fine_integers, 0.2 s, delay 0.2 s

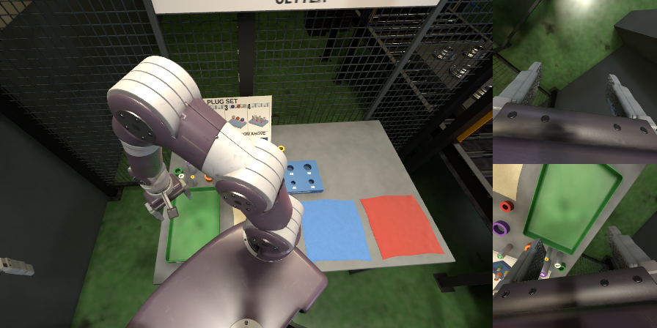R 345 -59 245, 0 0 -100, 0 100 0, 94. L 446 379 262, 0 0 -100, 0 100 0, 94. Base. Head -43 57. Camera -6 -46 903, 39 -37 -84, -68 -73 0
34509,-5943,24544,3,-31394,32,9400,44603,37879,26199,-1,-31396,29,9400,0,0,0,-7508,9985

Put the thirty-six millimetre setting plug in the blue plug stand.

37559,-8388,22966,-1625,-31340,56,6400,44586,37879,26206,0,-31406,14,9400,6,-2,4,-7494,9988
